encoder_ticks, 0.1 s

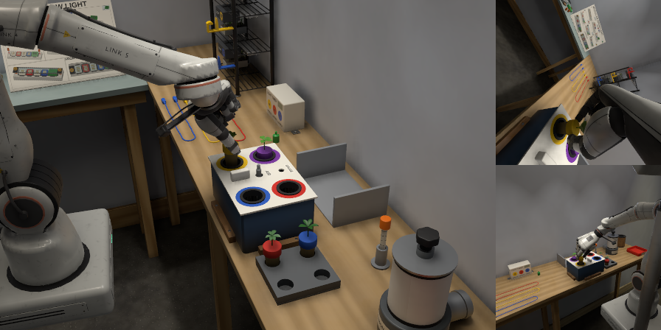R joints 2 -12 128 -107 -69 59, 489 141 173, 48 10 -87, -18 98 2, 18, tips 22 40 177, 22 95 178, 9 64 89, -14 60 79, -31 59 72. Torso joints 470. Base. Camera 303 -970 800, 17 83 -52, 97 -22 -3
2076,1908,3509,826,1265,2720,18,22,40,177,22,95,178,9,64,89,-14,60,79,-31,59,72,470,0,0,2048

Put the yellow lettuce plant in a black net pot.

2079,1920,3532,839,1290,2673,3,22,47,175,23,87,177,10,64,89,-15,61,79,-31,59,72,470,0,0,2048
